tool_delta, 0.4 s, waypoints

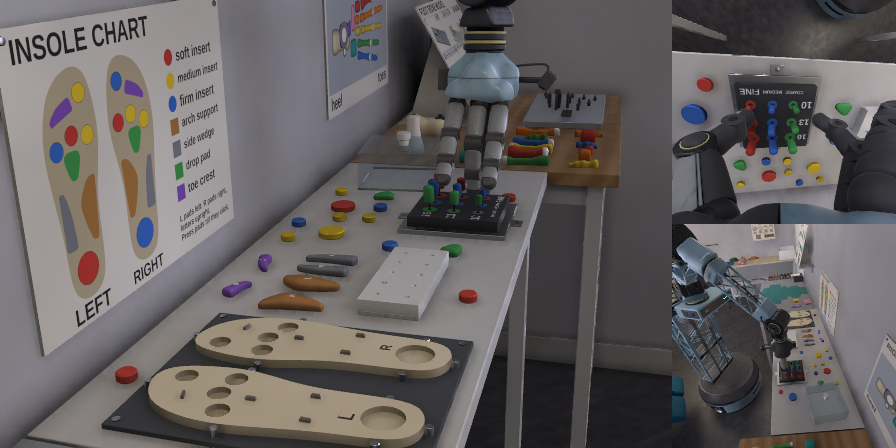R 201 333 1185, -4 99 -11, -31 -11 -94, 79, tips 0 -52 175, 30 122 159, 0 50 178, -30 124 157. Base. Camera 1210, -1 32 95, 100 3 0

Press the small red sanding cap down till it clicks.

R500503514497501500501t500499501i500503497m500500500 B500500500
